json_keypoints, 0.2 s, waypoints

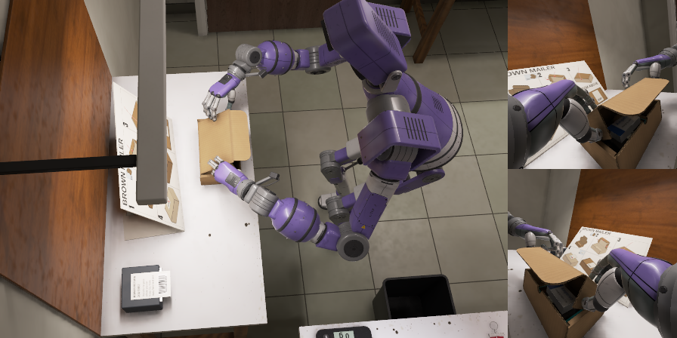R 549 -86 104, 19 59 -79, 77 41 49, 40, tips 15 20 125, 21 74 126, 4 74 125, -12 74 122. L 549 104 103, 19 -59 -79, -78 40 -49, 39, tips 14 -20 125, 25 -74 126, 6 -73 125, -10 -40 65. Base. Camera 554 836 1614, -6 -43 -90, -100 8 3
{"right": {"points": [526.7, -156.9, 197.9, 526.4, -98.6, 88.9, 572.1, -74.0, 118.2], "thumb": [15.1, 19.7, 124.6], "index": [20.9, 74.2, 125.8], "middle": [3.9, 74.5, 125.4], "ring": [-12.4, 74.3, 121.6]}, "left": {"points": [526.2, 174.7, 196.9, 526.0, 116.1, 88.2, 571.8, 92.4, 116.8], "thumb": [14.4, -19.7, 124.5], "index": [24.5, -74.0, 125.5], "middle": [6.0, -73.4, 125.1], "ring": [-10.1, -40.1, 65.1]}, "base": [0.0, 0.0, 0.000]}

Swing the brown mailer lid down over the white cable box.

{"right": {"points": [525.9, -169.6, 206.6, 524.4, -112.1, 96.6, 573.1, -86.2, 127.7], "thumb": [15.1, 17.3, 124.6], "index": [21.6, 76.8, 125.8], "middle": [3.9, 75.6, 125.4], "ring": [-12.4, 76.8, 121.6]}, "left": {"points": [526.0, 184.1, 196.6, 526.7, 125.1, 88.3, 570.7, 102.4, 115.7], "thumb": [14.7, -20.8, 124.6], "index": [24.5, -72.2, 124.9], "middle": [5.9, -72.3, 125.0], "ring": [-10.1, -40.0, 64.9]}, "base": [0.0, 0.1, 0.000]}
